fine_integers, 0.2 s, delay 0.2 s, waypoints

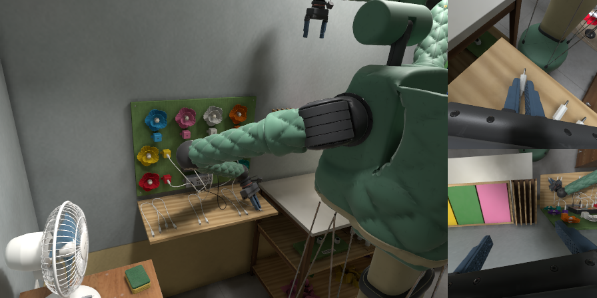R 660 -339 883, 0 0 -100, 0 100 0, 110. L 595 -34 16, -58 -20 -79, -32 95 0, 10. Base. Camera -402 910 906, 76 -53 -38, -56 -83 5
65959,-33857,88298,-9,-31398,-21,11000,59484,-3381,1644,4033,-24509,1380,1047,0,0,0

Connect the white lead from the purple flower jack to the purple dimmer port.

65963,-33862,88299,-10,-31408,-9,11000,59484,-3381,2644,3091,-24975,1049,16,32,-4,-7
